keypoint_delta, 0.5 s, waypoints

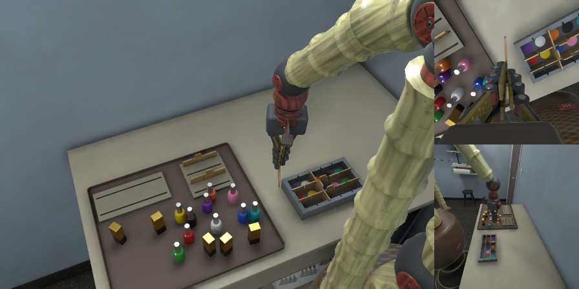R 138 836 661, -1 100 1, 100 1 -6, 2. Base. Camera 1011, -3 76 65, 100 3 0

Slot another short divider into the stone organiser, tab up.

R585553488508500492496499508
